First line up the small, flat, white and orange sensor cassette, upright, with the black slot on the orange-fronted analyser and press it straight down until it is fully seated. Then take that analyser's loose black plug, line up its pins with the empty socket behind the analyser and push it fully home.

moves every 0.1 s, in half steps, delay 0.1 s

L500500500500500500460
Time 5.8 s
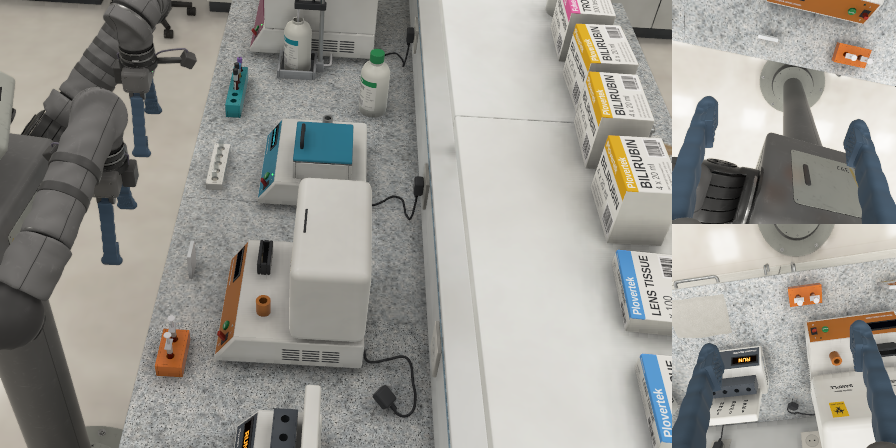C543 R417760513500600500500500600124e396728439 L418755579500600500500500400124e408725655

L501510502500500500460
L505524504500500500460
L509554511
L515588517500502500460
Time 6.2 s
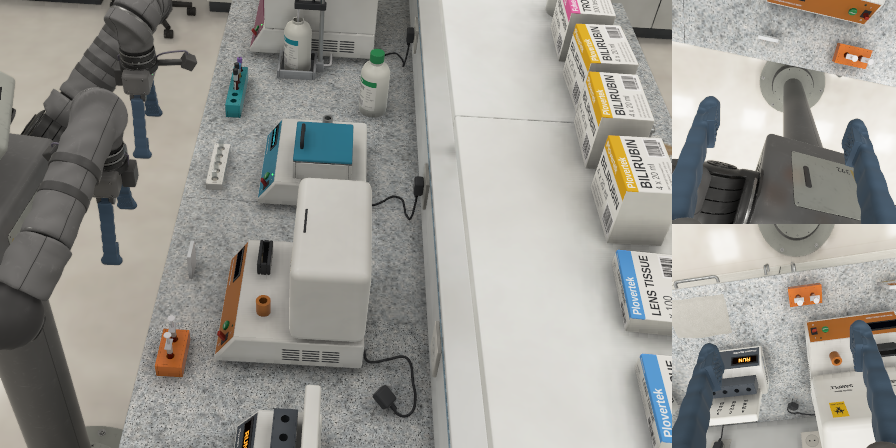C543 R417760513500600500500500600124e396728439 L418757580500600500500500400111e409725655

L521616522
L525632525
L525640525
L523642526500502500500
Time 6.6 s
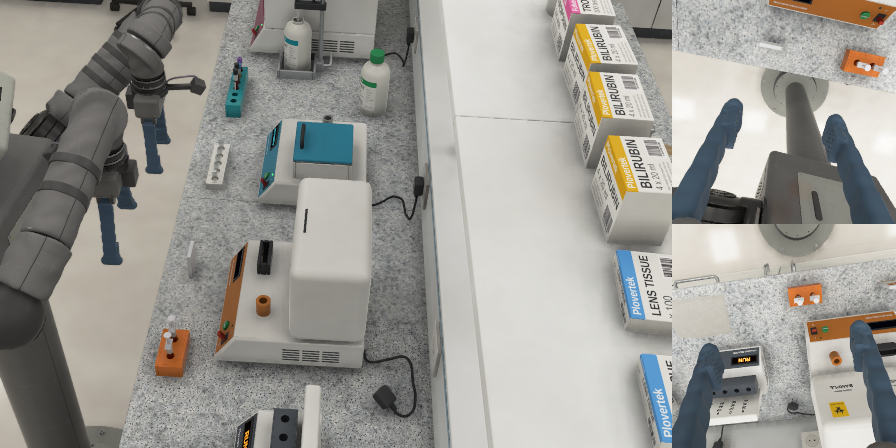C543 R417760513500600500500500600124e395728439 L421774583500600500500500400081e413735661

L523642526
L524642527
L524642527500502500500
L524644527
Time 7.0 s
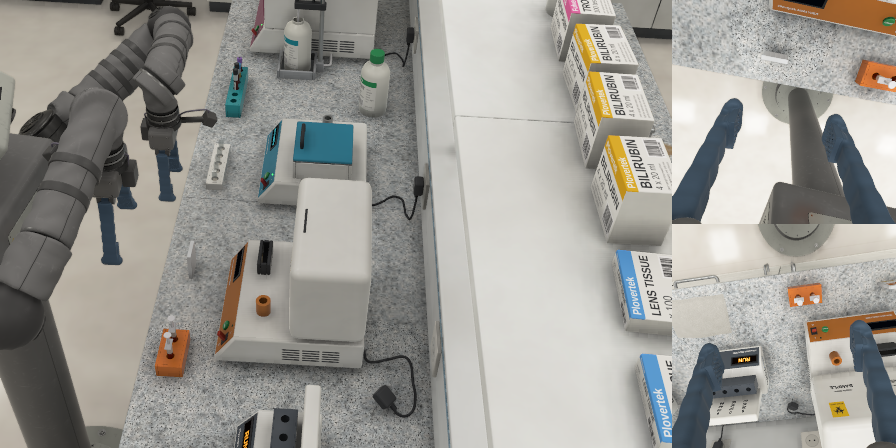C543 R417760513500600500500500600124e396728439 L425797587500600500499500400081e416748667

L522644524500502500500
L521644522
L516642518e499566524
L511640514
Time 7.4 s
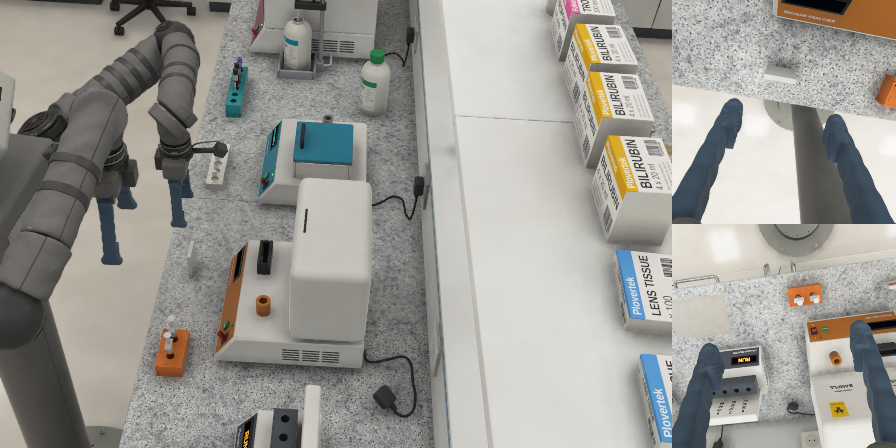C543 R417760513500600500500500600124e396728439 L429819591500600500498500400081e416760672

L506624510499502498500
L503598505
L501564502
hold
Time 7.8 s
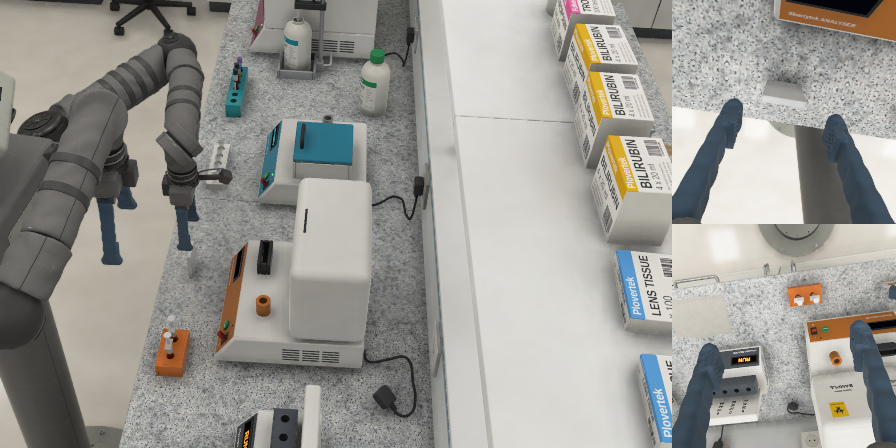C543 R417760513500600500500500600124e395728439 L430838592500600500497500400081e417769675

L500514500
hold
hold
hold
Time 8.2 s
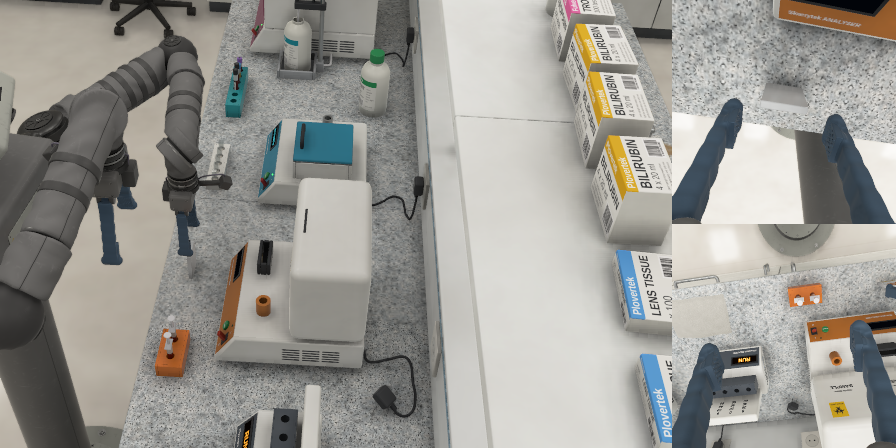C543 R417760513500600500500500600124e396728439 L430841592500600500497500400081e417771675

L500514500
L503530501
L503548501
L503560501
L500558500
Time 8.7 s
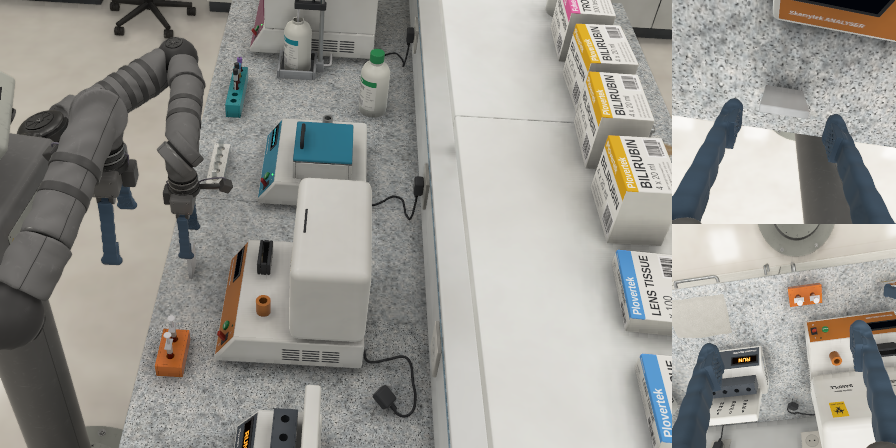C543 R417760513500600500500500600124e395728439 L430844593500600500497500400081e417773675

L500550500
L500534500
hold
hold
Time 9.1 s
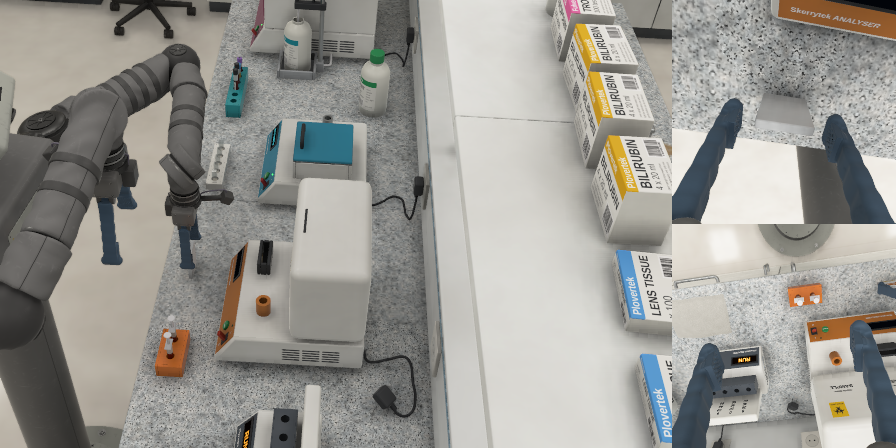C543 R417760513500600500500500600124e395728439 L430852593500600500497500400081e418777675

L500502500500500500460
L500500500500500500460
L500500500500500500460
L500500500500500500460
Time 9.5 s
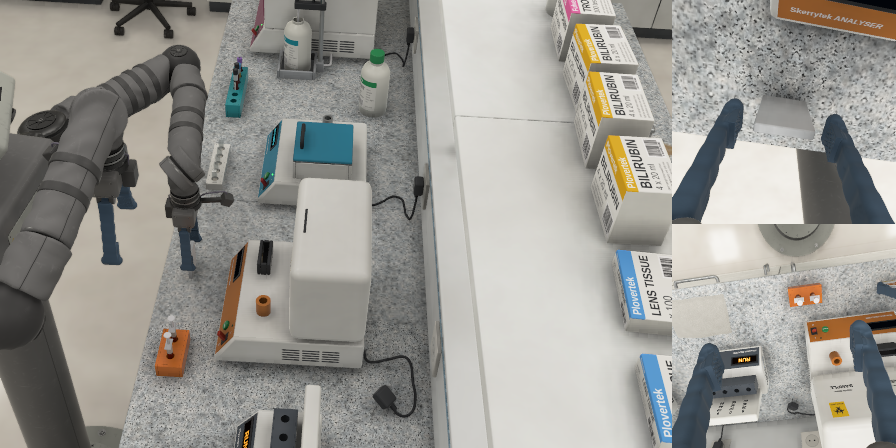C543 R417760513500600500500500600124e396728439 L430853593500600500497500400072e418777675

L500500500500500500490
L500500500500500500490
L500498500500500500490
L502484499
L503466498
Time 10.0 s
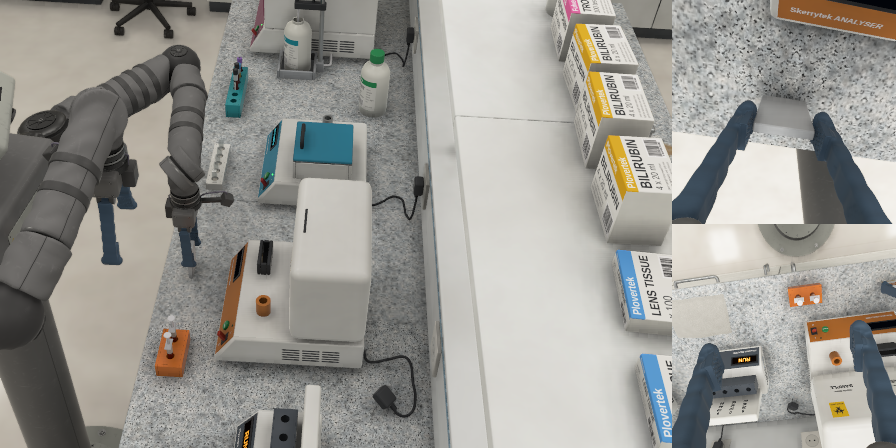C543 R417760513500600500500500600124e396728439 L430853593500600500497500400054e418777675

L510432496
L516402495
L522378494
L530368491
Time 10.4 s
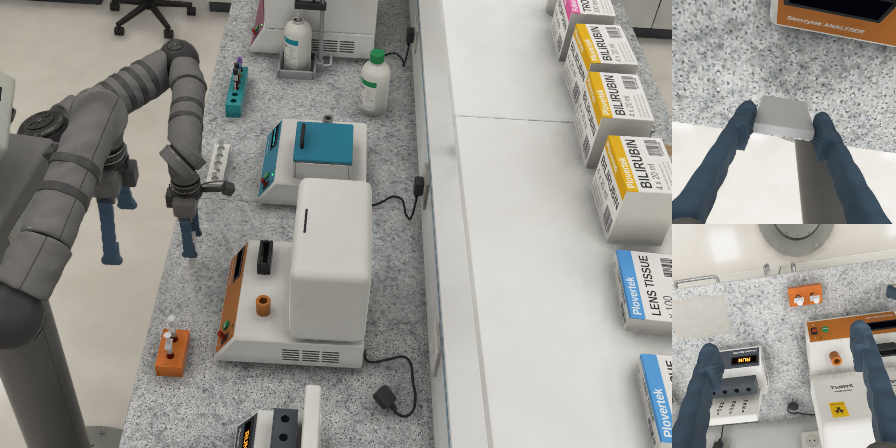C543 R417760513500600500500500600124e396728439 L432843592501600500497500400054e418774675

L545372486
L566382481
L591406472
L611430467
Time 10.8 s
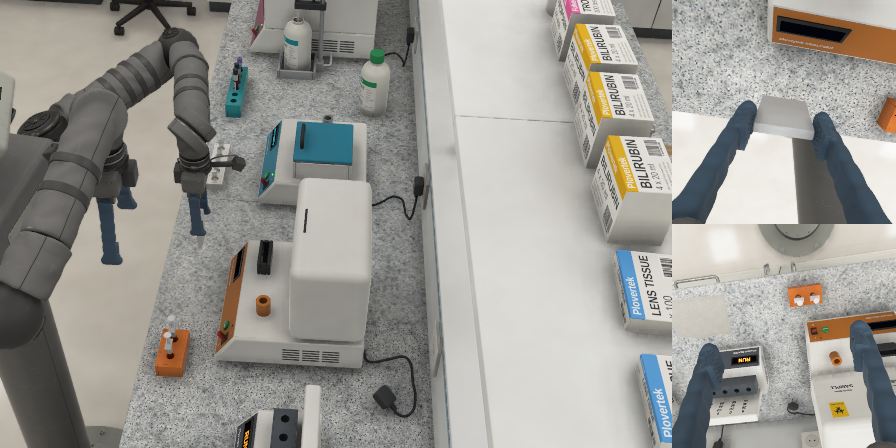C543 R417760513500600500500500600124e396728439 L440823590500600500497500400054e418764672

L626458465
L632478463
L634492462
L631500464
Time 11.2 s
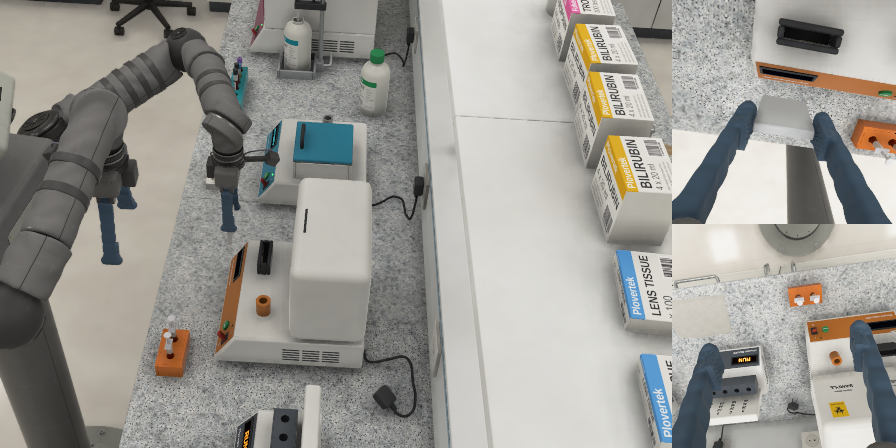C543 R417760513500600500500500600124e395728439 L458816585499600500497500400054e425758663

L603514472
L568524481
L534524491
hold
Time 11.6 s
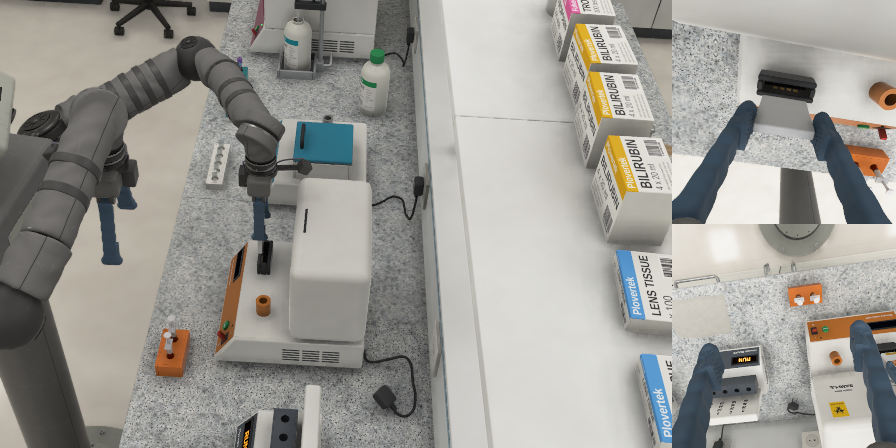C543 R417760513500600500500500600124e395728439 L474818580499600500497500400054e432758653

L506506499
L503502501
hold
hold
L500510500
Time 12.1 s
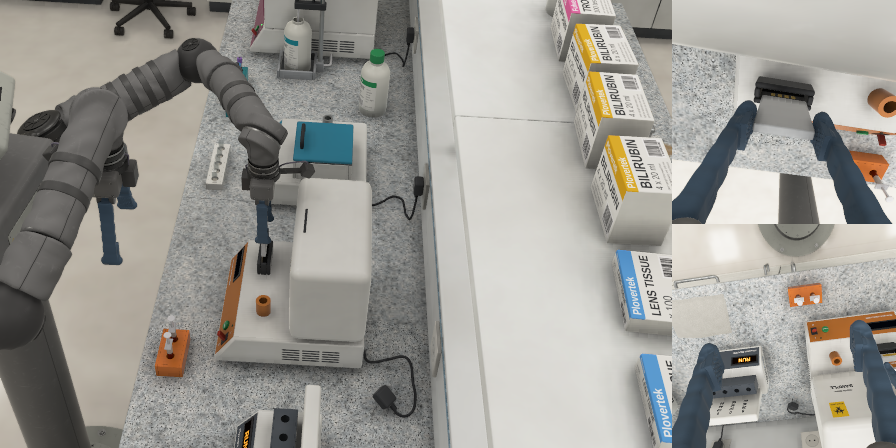C543 R417760513500600500500500600124e396728439 L475819580500600500497500400054e433759652

L500518500501502497500
L500528500
L500534500
L500540500
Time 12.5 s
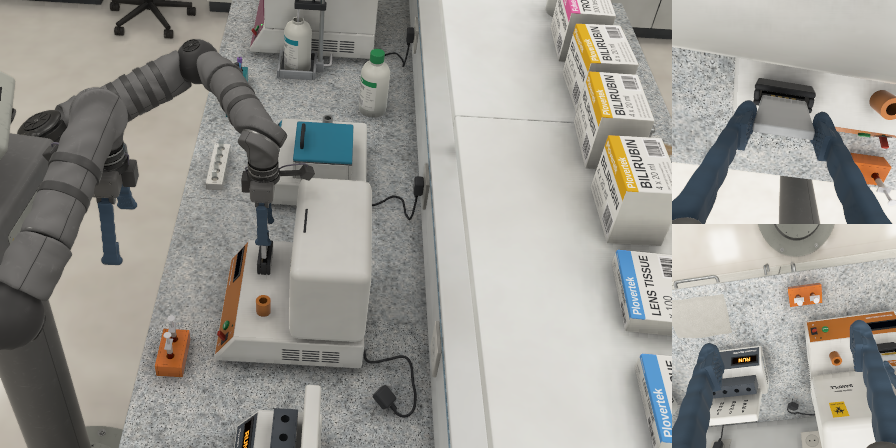C543 R417760513500600500500500600124e396728439 L475821580501600500497500400054e433760653

L500544500
L500550500
L500554500
L500554500
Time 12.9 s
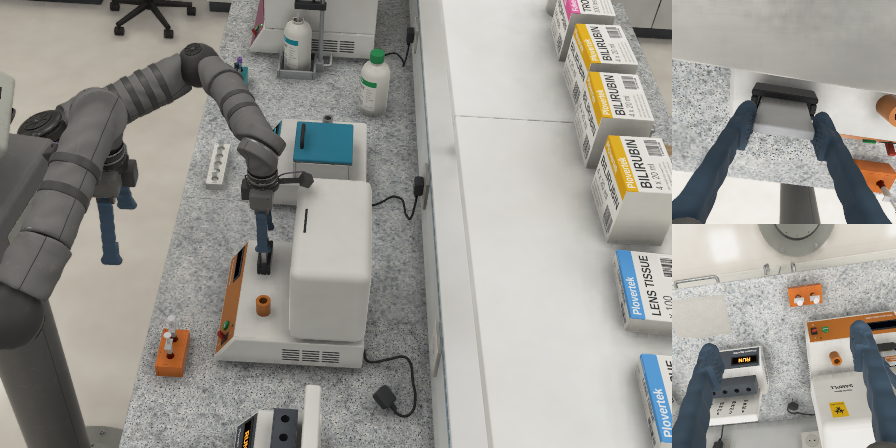C543 R416760513500600500500500600124e396728439 L475827580502600500496500400054e434762653

L500548500
L500536500
hold
hold
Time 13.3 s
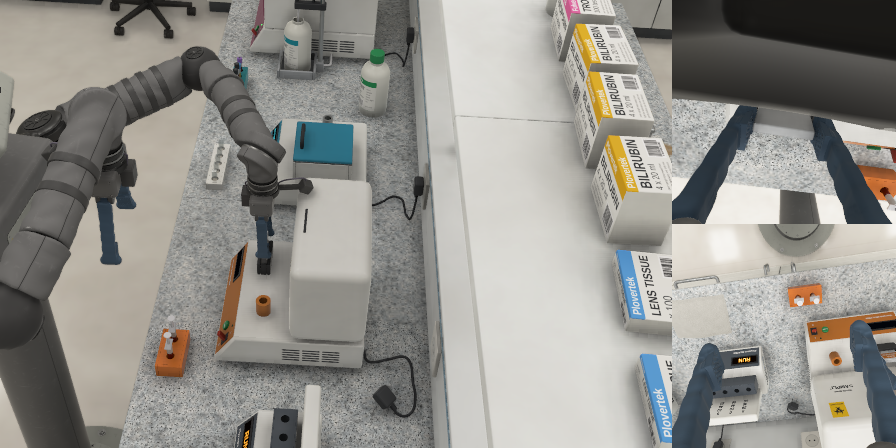C543 R416760513500600500500500600124e396728439 L475830580502600500496500400055e434764653

L498536501
hold
hold
R513508499502508499460 L498522501
R528518497502520499460 L498510501499500503526
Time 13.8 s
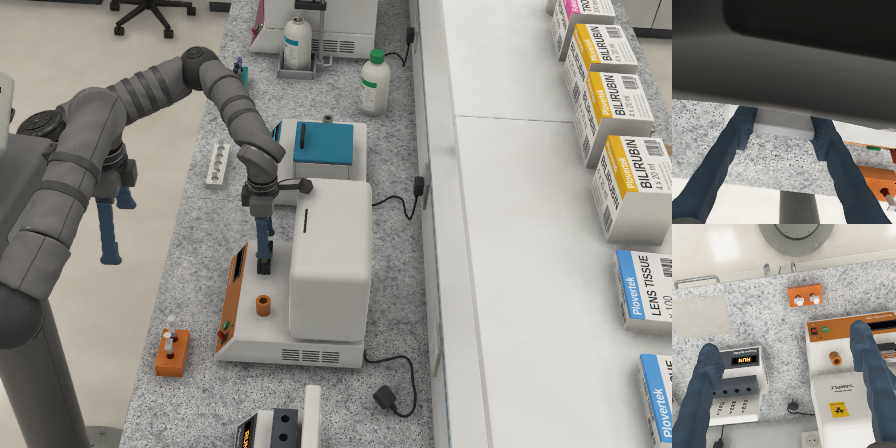C543 R416760513500600500500500600124e395728439 L475830580502600500496500400054e434764653

R557538493504540495460 L498506501
R581556490506560494460 L498504501
R603572488507576493465 L498490501
R616580487509586492500 L496472500
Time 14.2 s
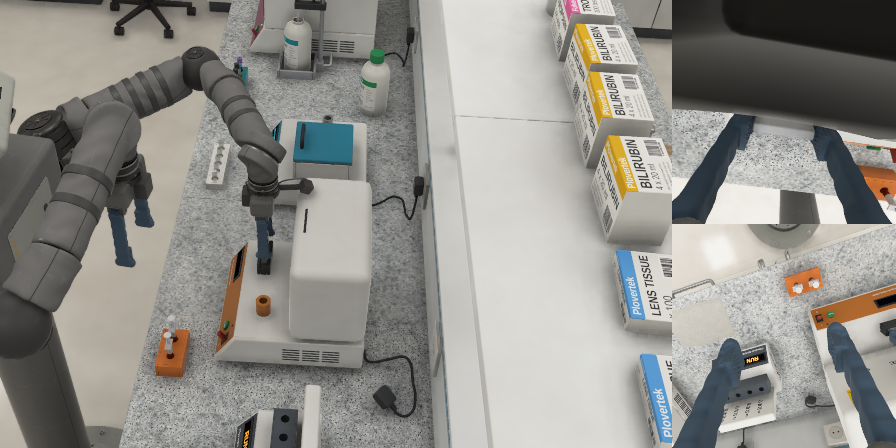C543 R425765512503600502521497598084e398731438 L475831580501600500496500400062e434764653

R624584487511590491500 L490436504500498500500
R627584485513592490500e546578491 L476410507500494500500
R629584484514592492500 L448400518500488500500
R632584485515592493500 L424404528500482500500
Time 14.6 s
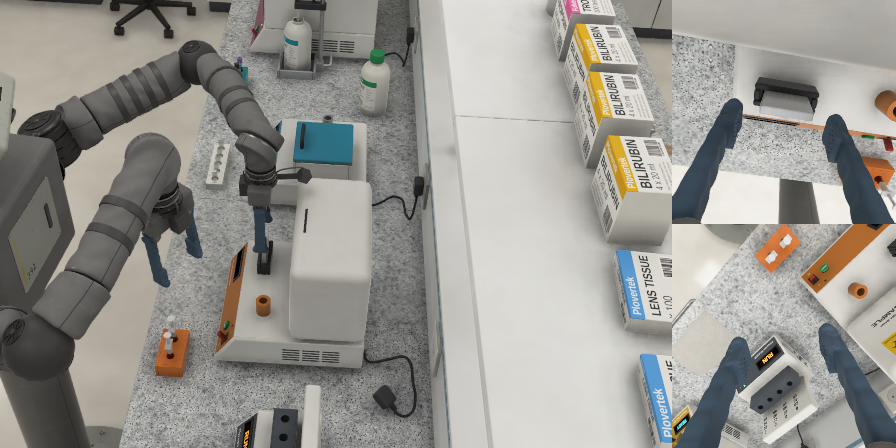C543 R444778510508600505564491576068e405742436 L473821581501600500498500400081e433761654

R632582485516592495500 L404414535500478500500
R633582486515592498500 L401424538500478500500
R633580486517590497500 L414440532501482502500
R633580486518590498500e542576523 L435456524501486502500
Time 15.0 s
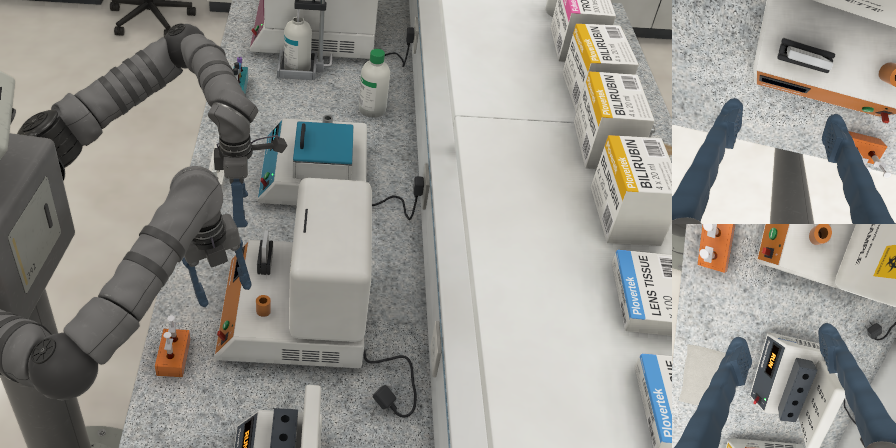C543 R464791508513599508592485536068e411753436 L459808586502600500509499400081e425755661

R633580486520590497500e541580529 L462476514
R633582486521590499500 L481488507
R633584486521590499500
R633584486522590498500
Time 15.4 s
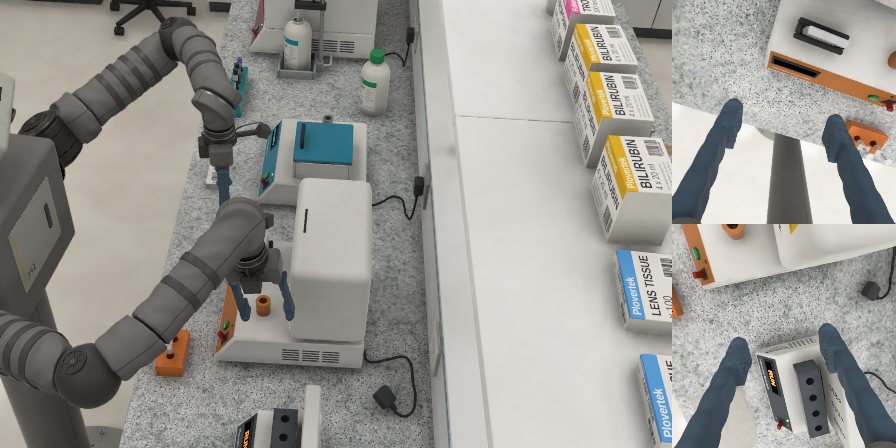C543 R485803506517598511598484488068e418765441 L453804588502600500513500401081e421753664

R630586486527592498500
R628588487528594497500
R625592486531594497500
R623594485533596496500e524588551
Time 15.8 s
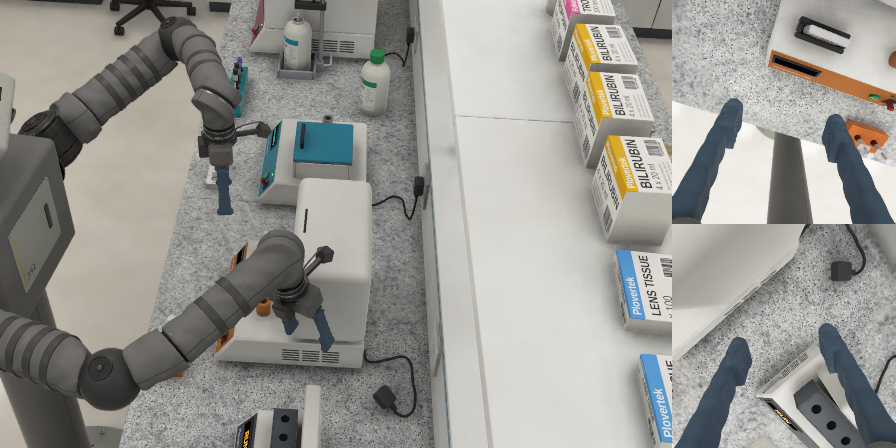C543 R505817503523596514580490441068e423776448 L453804588501600500514500401081e421753664

R620596485537596496500
R617600484541596494500
R613600485543594494500
R608602485546592495500
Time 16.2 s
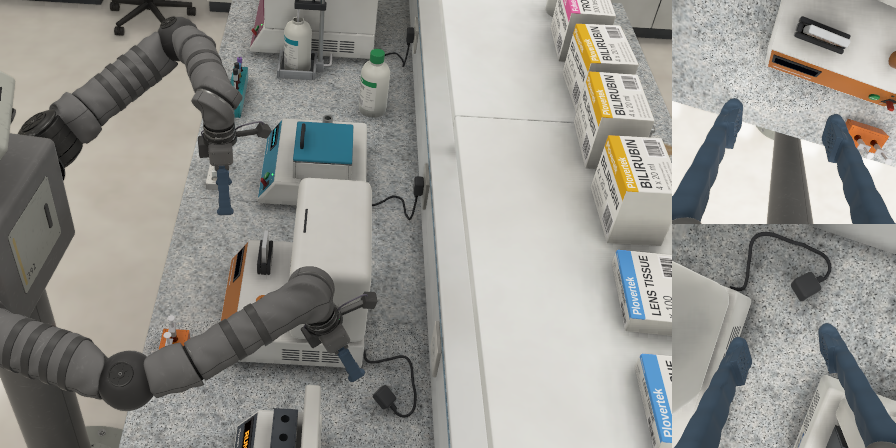C543 R523832501532593519540505409068e427789456 L453804588501600500514500401081e421752664

R598602487543584494500
R585598490539572495500
R561582495527550495500
R538562500517530497500
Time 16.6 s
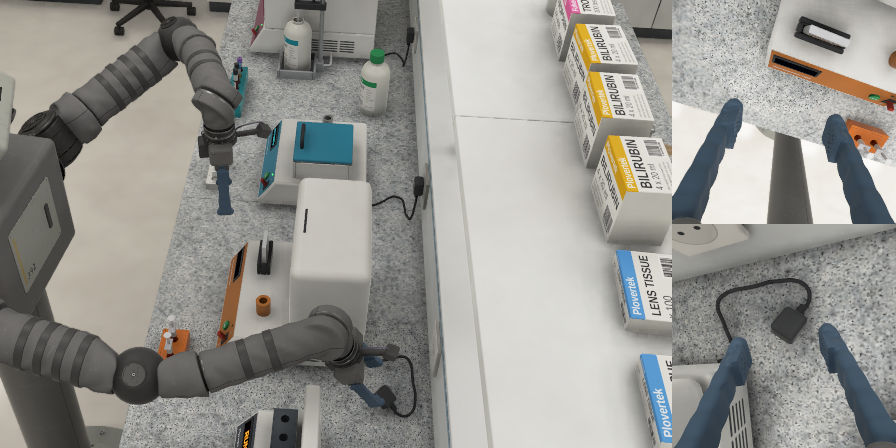C543 R538847499543587523499526403068e428799466 L453804588501600500514500401081e421752664

R520538502
hold
hold
hold
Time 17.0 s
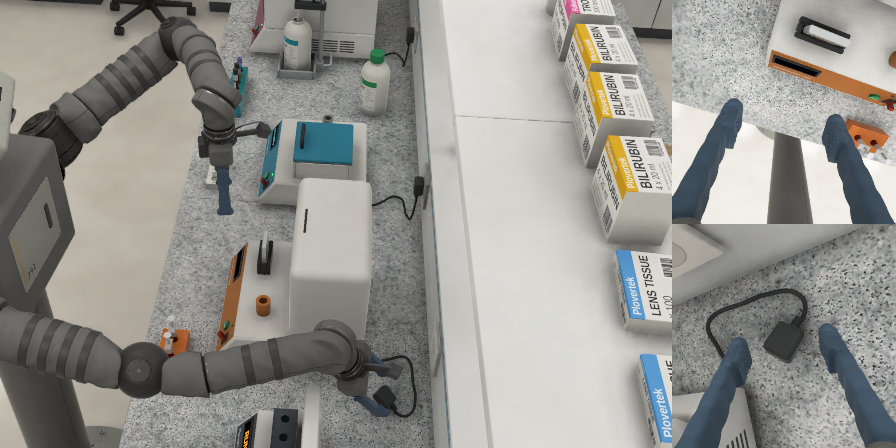C543 R541853499546586523490531405068e429802471 L453804588501600500514500401081e421753664

hold
hold
R502506503
R504514507
R508524509499500498500
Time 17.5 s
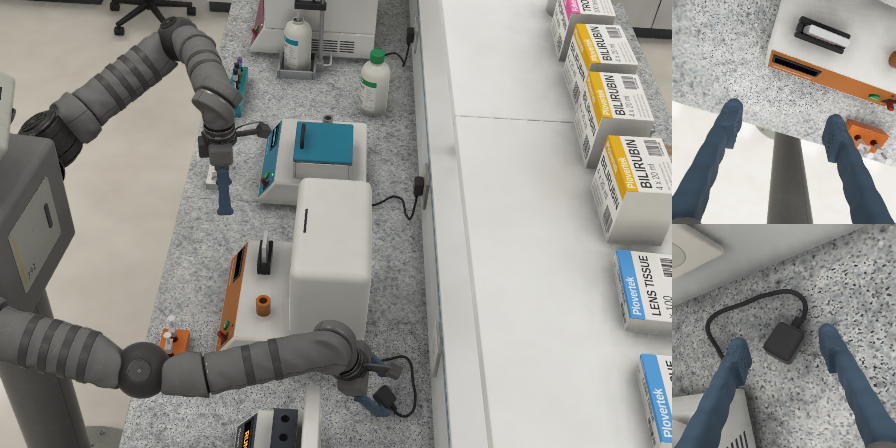C543 R541854499546586523490531405068e429802471 L453804588501600500514500401081e421753664

R509530511
R509530511
R508526509500500500460
R506518506498500501460
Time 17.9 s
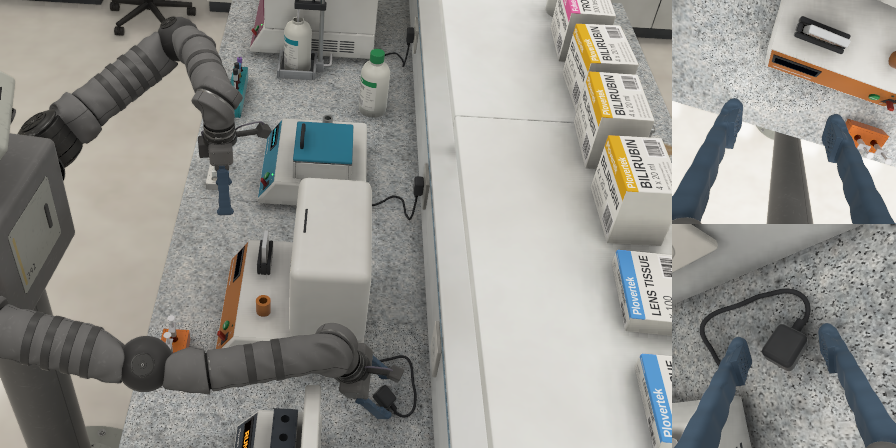C543 R543858501546586523490531405068e429802475 L453804588501600500514500401081e421753664

R503508501498500501460
hold
hold
R500500500500500500460
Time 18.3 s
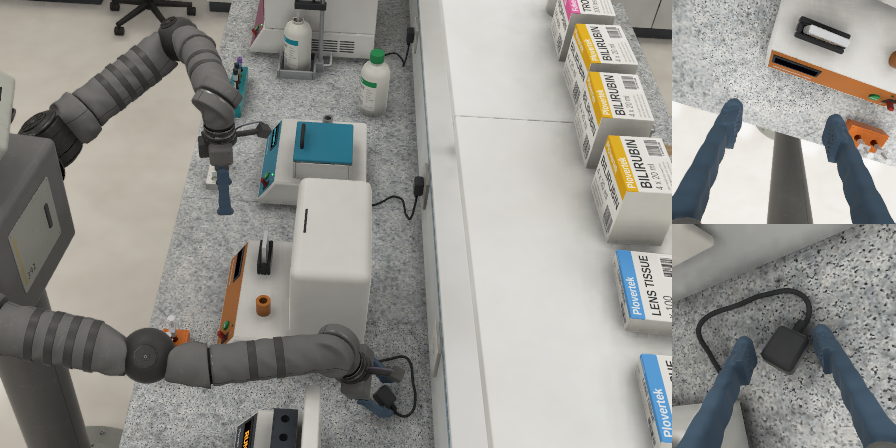C543 R543860502546586523490530405052e430801478 L453804588501600500514500401081e421753664

R500500500500500500490
R500500500500500500490
R500500500500500500490
R494492499
R485484498499498498500
R461476505496486498500
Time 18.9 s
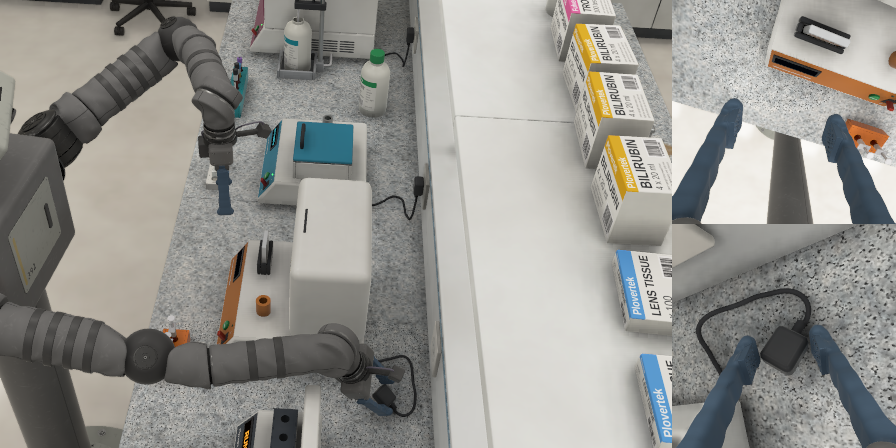C543 R543859502546586522490530405051e430801478 L453804588501600500514500401081e421753664

R434476515492470495500
R402478528487452494500
R376482534484438493500
R358484536485424491500
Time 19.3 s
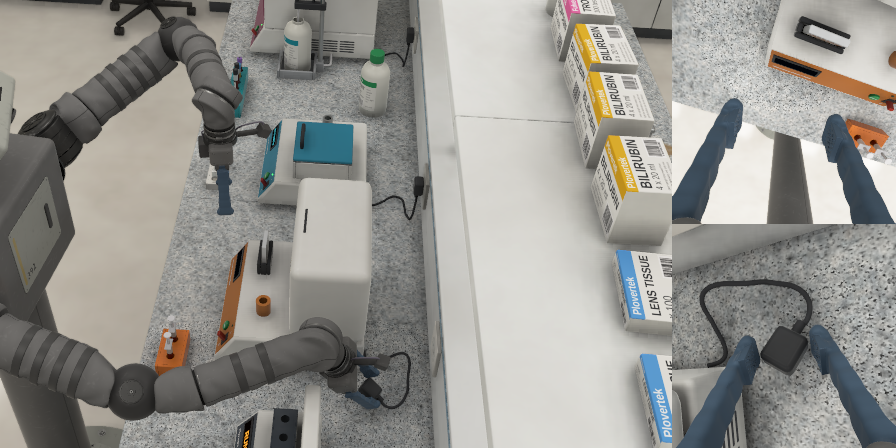C543 R533856504545586525506525403051e426808464 L453804588501600500514500401081e421753665

R351484533489414490500
R352484523495406489500
R357482513500402488500
R367482502507400484500
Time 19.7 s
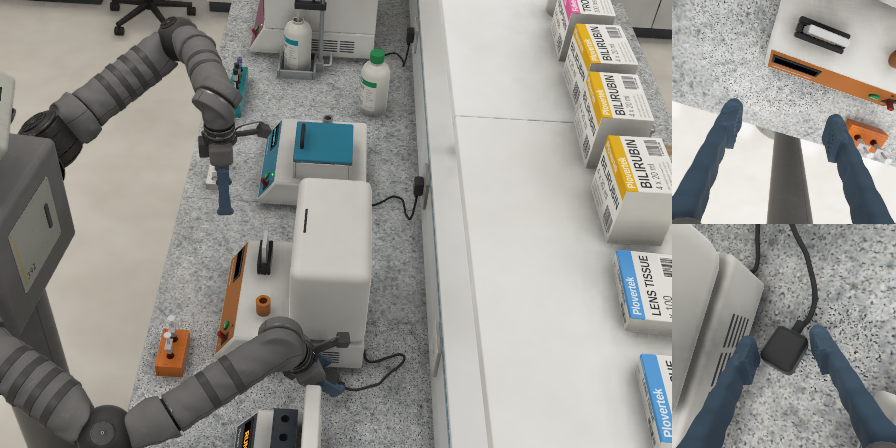C543 R511853508537585537548517414051e417813445 L453804588501600500514500401081e421753665

R379482495513400483500
R390482490520402478500
R398482488523402476500
R406484488528404473500
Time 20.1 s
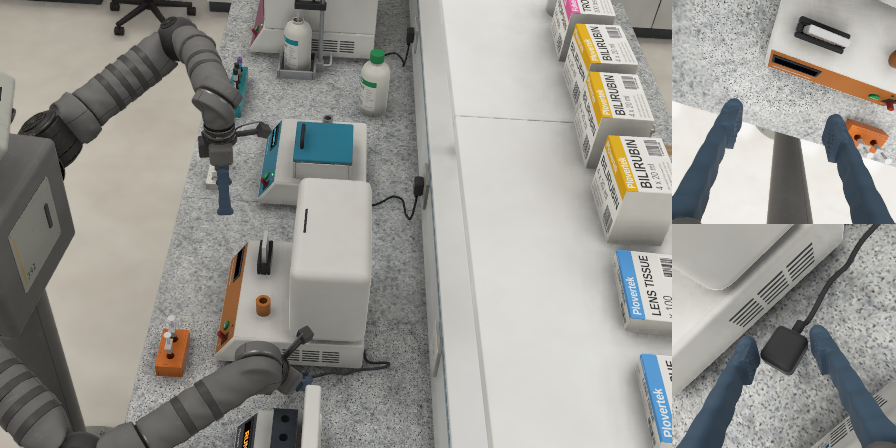C543 R493851507520579557586514450051e408814432 L453804588501600500514500401081e421753665

R413486488530408469500
R423490489532418471500
R432492493530428472500
R449494494524444478500
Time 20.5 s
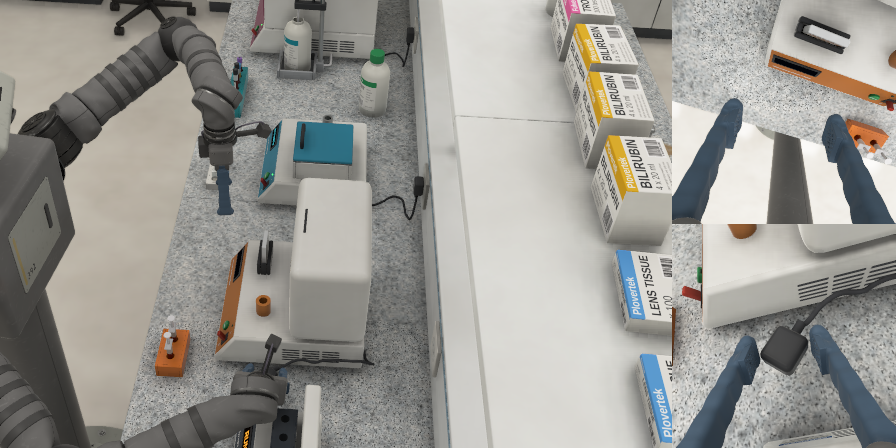C543 R479849505500568573600503496051e402816427 L453804588501600500514500401081e421753665

R463496497518460484500
R477496498511476491500
R487498498
hold
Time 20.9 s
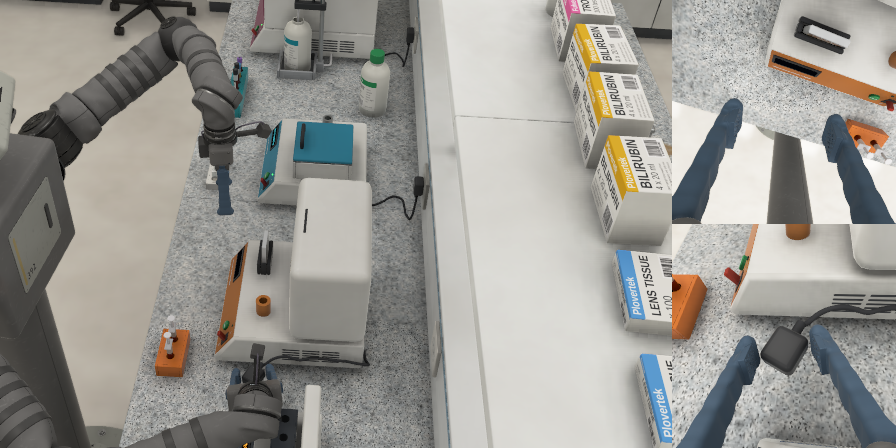C543 R474848505490561579598494517051e401816426 L453804588501600500514500401081e421753664

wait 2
R498498501500498500500
L499500498500498500460
R500496500501504502500 L502502492496496498500
R500492500502512508500 L505506481491492496500
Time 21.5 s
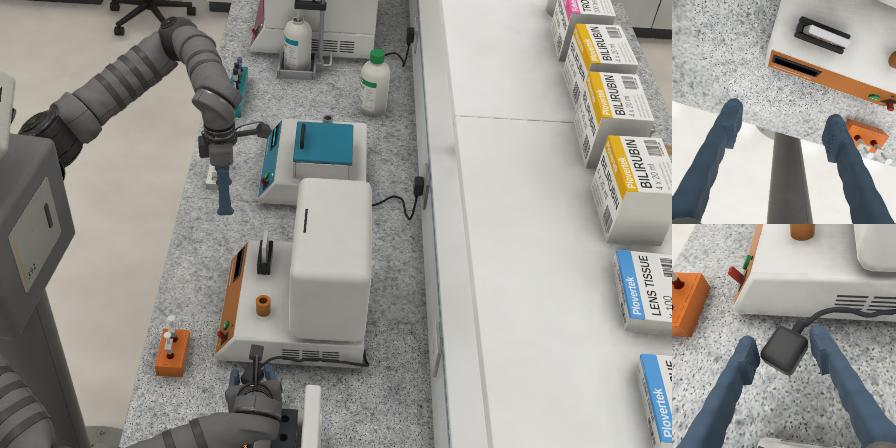C543 R473848504490561579598493518051e401816426 L453804588501600500514500401081e421753664

R502486496507528515500 L513514459480486494500
R506478494510542524500 L519522439469478488500
R509470492515558533500 L527530418457468487500
R514466492522570540500 L531534401448462485500
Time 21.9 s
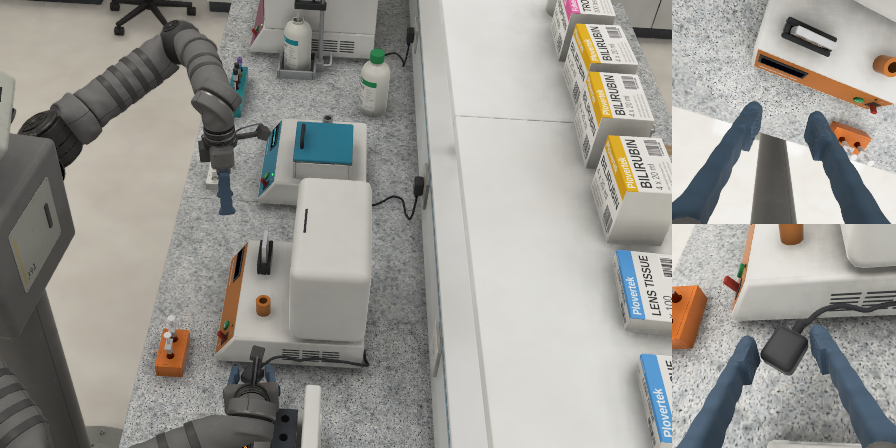C543 R474847504495558581600499507051e398818424 L454805583505600492520492402041e422756665

R516464492528576546500e428552474 L534534392442460486500
R517464494535576549500 L536534386439460488500
R517466494541574552500 L536534384435460490500
R518470496547570553500 L536536384433462494500e505586509
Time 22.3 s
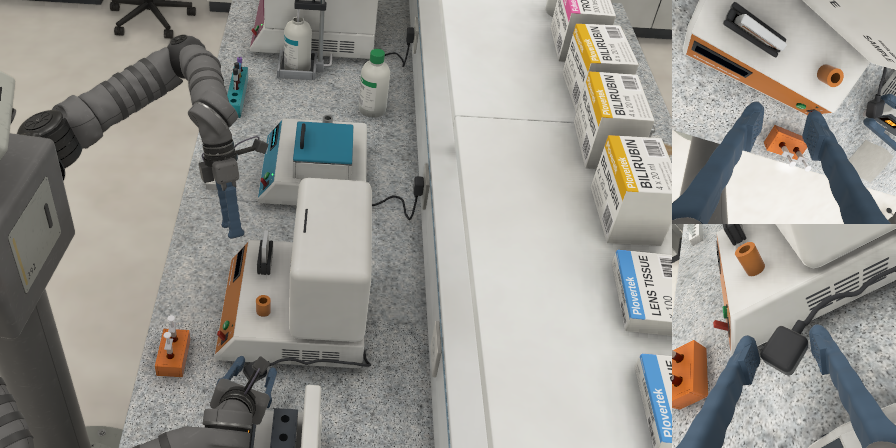C543 R476842503515549586593523471051e389824420 L460811568516593468537464414041e425767667

R517474497550566554500 L535534385431464498500
R518476498554564554500 L536534386429466499500
R514476501559560553500 L534532387428468502500
R511478503562558551500 L534532387429470504500
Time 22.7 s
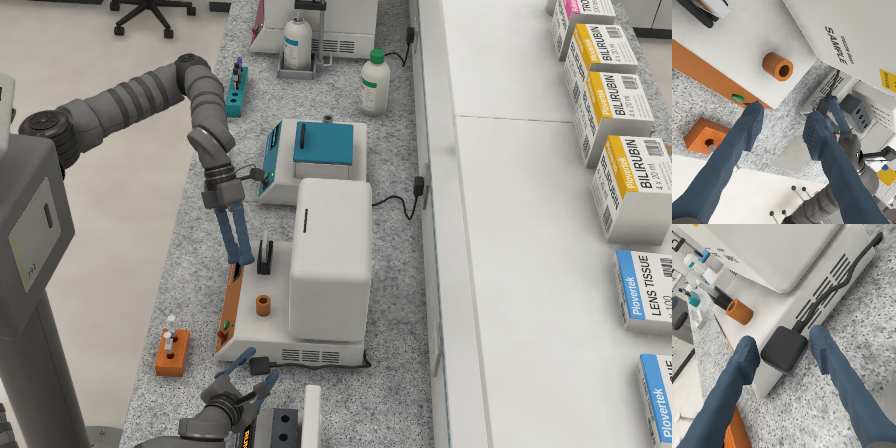C543 R479838503535534587567556451051e379832419 L465816550527577442551437441041e426780667

R508478502566554551500 L533532386429474506500
R505478504568550550500 L532532388430478508500
R502476503573548546500 L531532394439482507500
R499474506574546544500 L530530404449486505500
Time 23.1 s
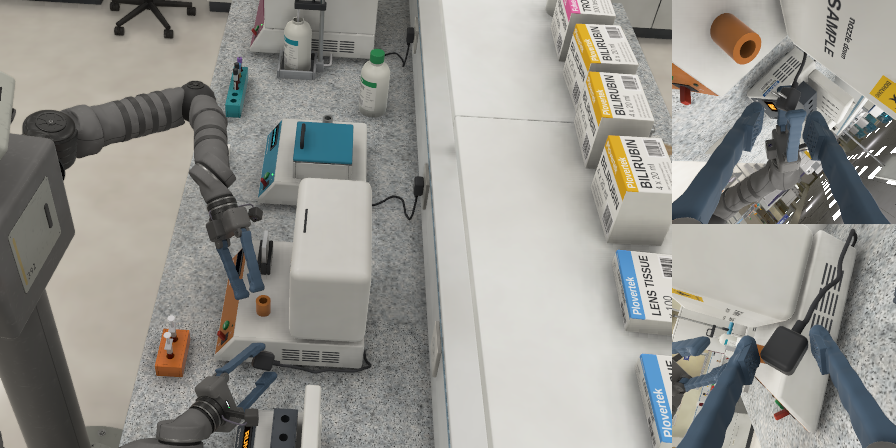C543 R480834503553518583533586460051e369841421 L471821532536553423559424475041e428798663

R496476505571540539500 L525526423466492502500
R493476504565534533500 L520520445
R494482501551524522500e461540531 L513512468
R494486501537516515500 L507508484497498499500
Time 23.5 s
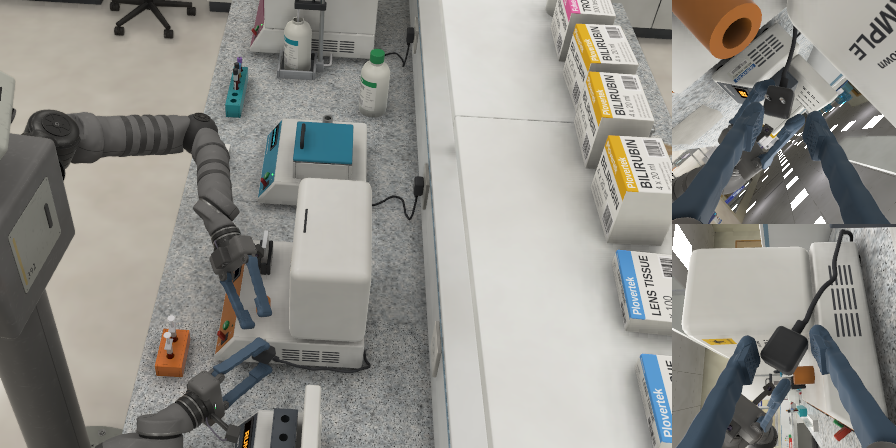C543 R480831504569502572506599491051e361848424 L475825519539536415562422495041e429814655

R497492502521510508500
hold
R497498499504502502500
hold
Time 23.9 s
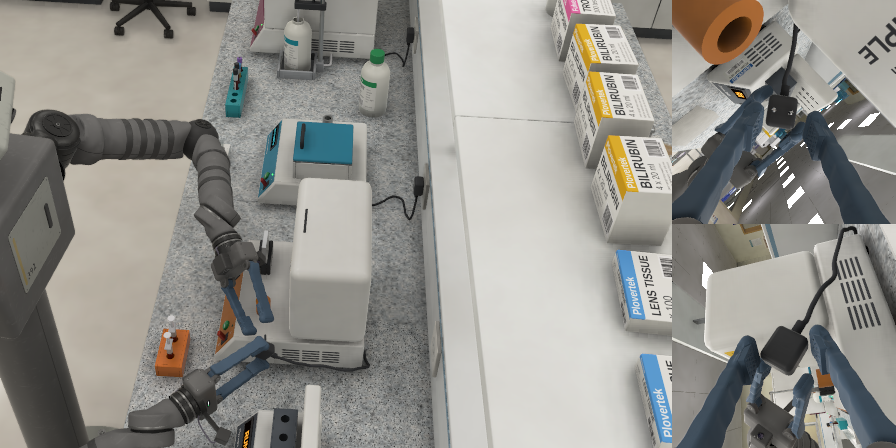C543 R480829504574496567500600507051e357852428 L476826517540535415562422497041e430816653

hold
hold
R500500500 L501502494500498500500
L503504486
L509510476499496498500
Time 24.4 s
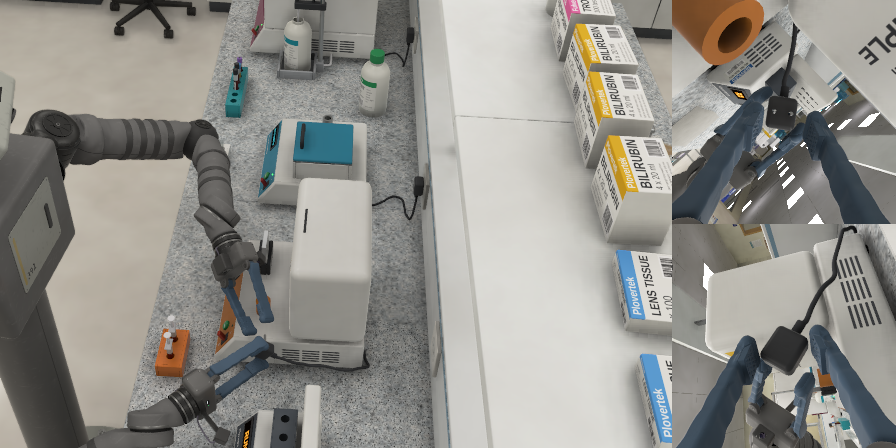C543 R479829504574496567499600508051e357852428 L476826517540535415562422497041e430816653

L512512469499496498500
L512512469
L510510475
L507506484
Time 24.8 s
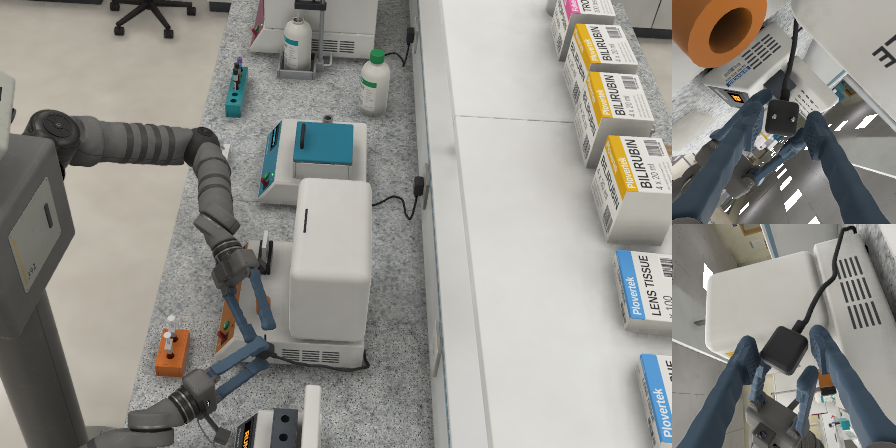C543 R480829504574496567499600508051e357852428 L478828513541534416562421498041e431819648

L505504492
hold
L499500498500500500460
hold
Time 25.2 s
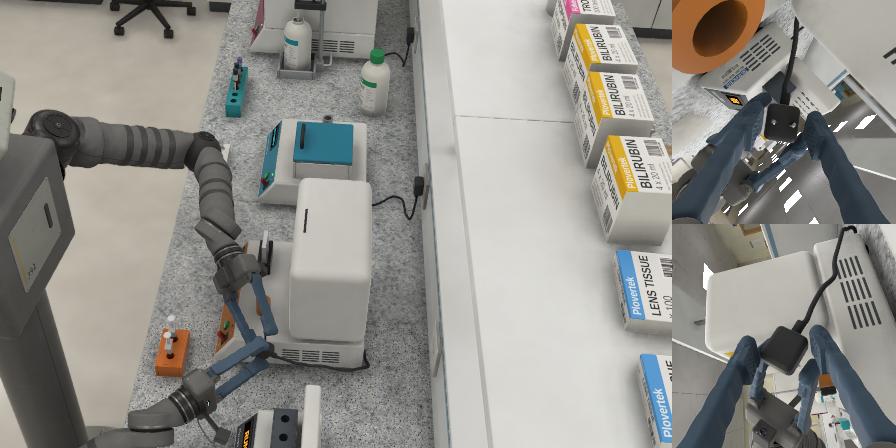C543 R480829504574496567499600508051e357852428 L479829511542534416562421499041e432820646

hold
L500500500
hold
hold
hold
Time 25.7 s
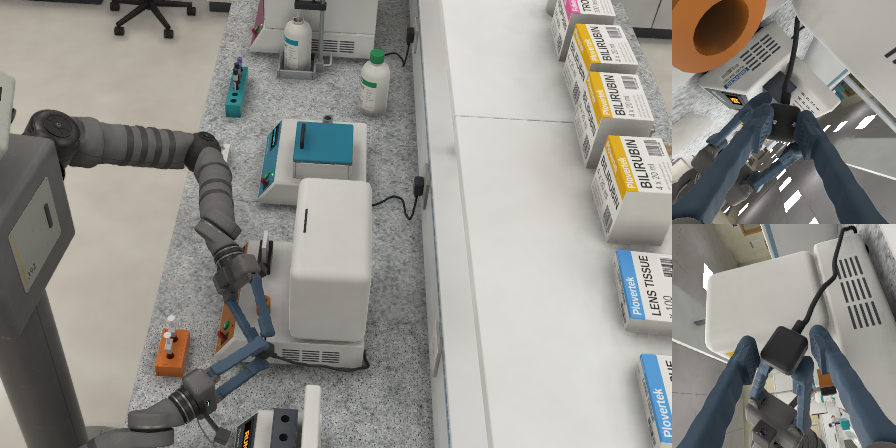C543 R480829504574496567499600508051e357852428 L479829511542534416562421499022e432820646

L500500500
hold
hold
R499498498502500499519
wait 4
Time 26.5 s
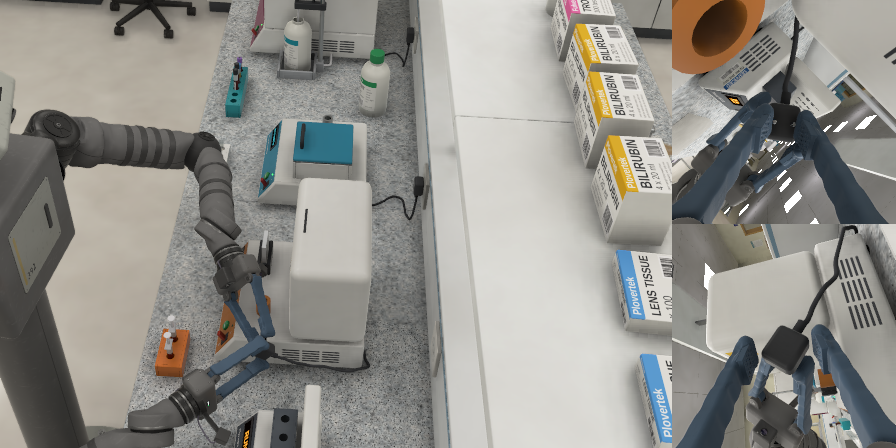C543 R480829504574495567499600508064e357852428 L479829511542534416562421499022e432820646

hold
R497502495
R493502485
R490504473491498496500
R490502464475490487500
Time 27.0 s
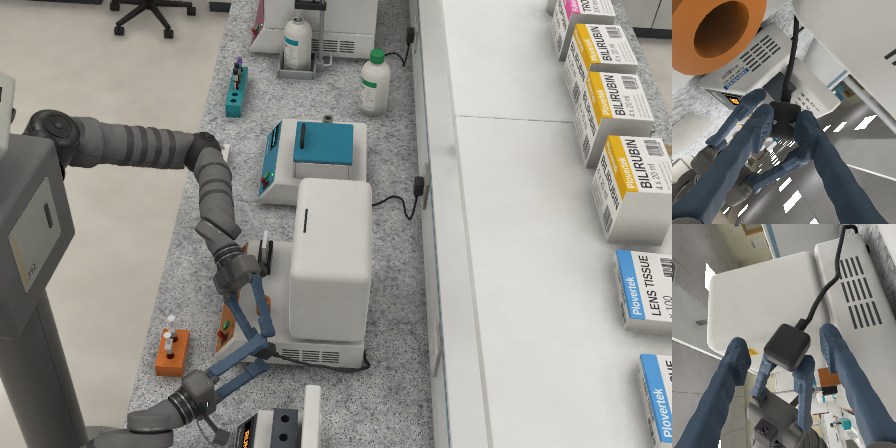C543 R479829504574495567499600508070e356852428 L479829511542534416562421499022e432820646

R492500465458480474500
R496496474442470463500
R499494487434462454500
R500494493430458447500
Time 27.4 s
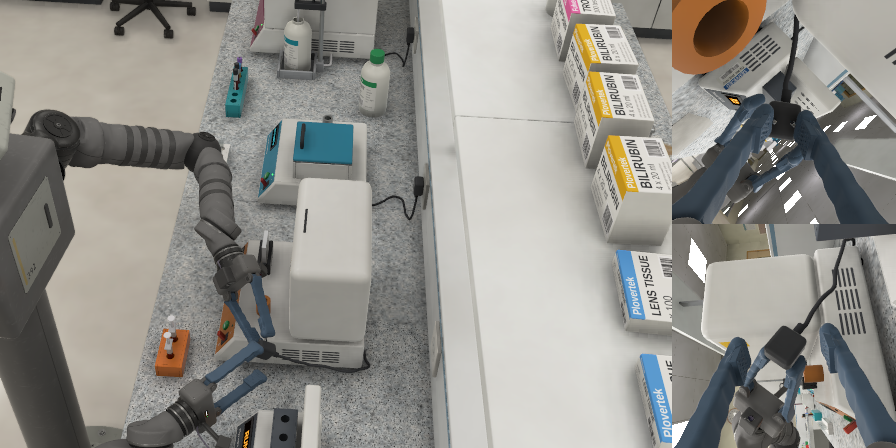C543 R478830499569500573510599491070e357849424 L479829511542534416562421499022e432820646

R502494496429454443500
R501494497432450439500
R502494499437448436500
R502496499441444435500
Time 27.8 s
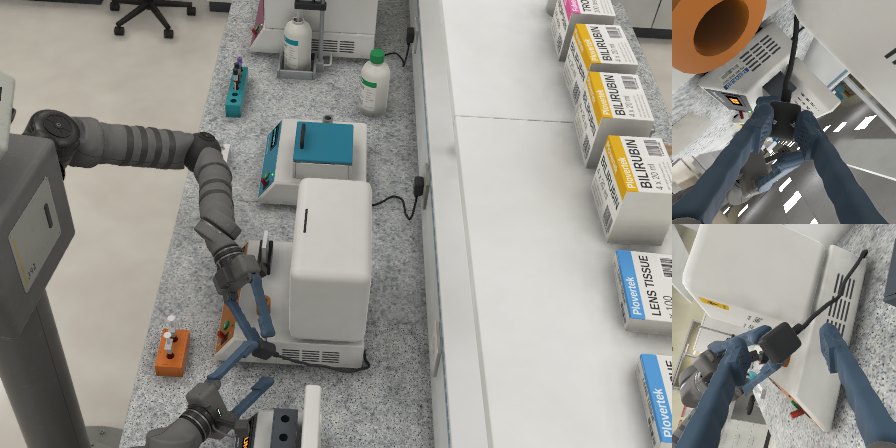C543 R478829498552512585543582462070e367841420 L479829511542534416562421499022e432820646

R502494499446442432500
R501494502451440432500
R501494502457436430500
R499494503461434430500
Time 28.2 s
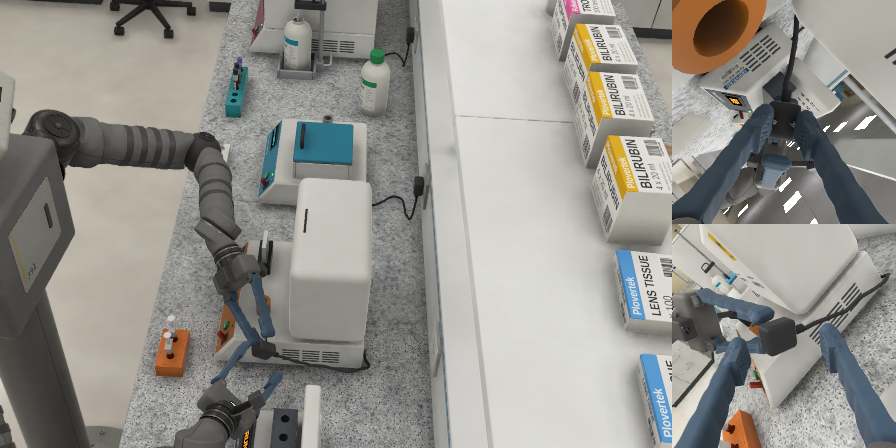C543 R479828498531524592578548461070e379833419 L479829511542534416562421499022e432820646

R501494502468434433500
R499494503474438439500
R501494502480448449500
R499496503486460462500
